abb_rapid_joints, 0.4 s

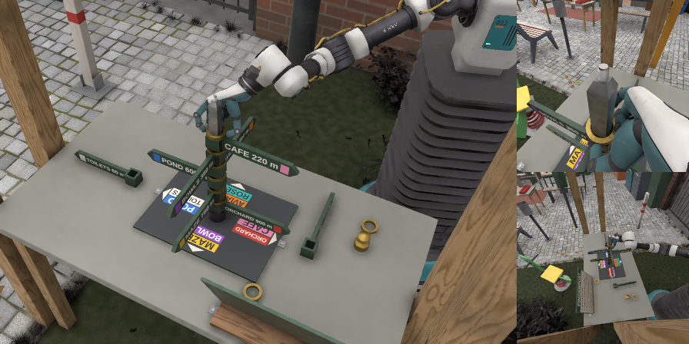R joints 36 58 68 18 -73 91, 484 -754 332, 56 -7 -83, -17 -99 -3, 34, tips 16 14 110, 16 81 112, 6 45 63, -10 43 56, -22 42 51. Torso joints 344. Base. Camera 1387 -584 1187, -68 -4 -73, -11 99 4
MoveAbsJ [35.8,58.0,67.5,17.7,-73.3,90.7], vmax, fine, tool0;
g_MoveTo 34.1;
Set_thumb [16.1,14.0,110.1];
Set_index [15.8,81.4,112.0];
Set_middle [6.2,44.9,62.8];
Set_ring [-10.0,42.7,56.2];
Set_little [-22.0,41.8,51.2];
Set_torso [343.6];
Set_base [0.0,0.0,0.0];

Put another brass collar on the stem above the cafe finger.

MoveAbsJ [36.2,57.9,67.2,17.6,-73.3,90.4], vmax, fine, tool0;
g_MoveTo 39.3;
Set_thumb [13.2,8.8,114.7];
Set_index [14.8,83.4,115.0];
Set_middle [6.1,44.1,73.4];
Set_ring [-10.0,40.7,62.2];
Set_little [-20.9,39.8,57.6];
Set_base [0.0,-0.1,0.0];
